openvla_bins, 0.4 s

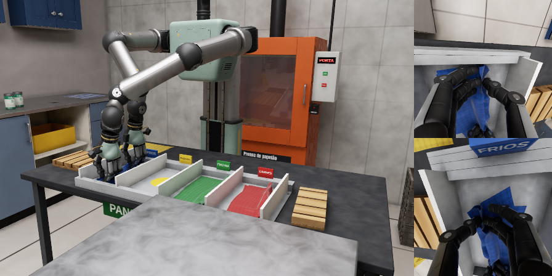R -312 97 1337, -16 93 32, 88 28 -38, 0, tips 0 -10 144, 23 18 147, 0 6 144, -23 18 147. L -376 139 1185, -24 91 35, -86 -36 36, 0, tips 0 8 144, 23 -18 147, 0 -9 144, -23 -18 147. Base. Camera 460, 1 -97 -25

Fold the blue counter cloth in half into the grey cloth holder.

125 128 118 127 128 127 0 128 128 128 128 128 128 128 128 128 128 128 128 128 127 128 129 127 131 0 128 128 128 128 128 128 128 128 128 128 128 128 128 128 128
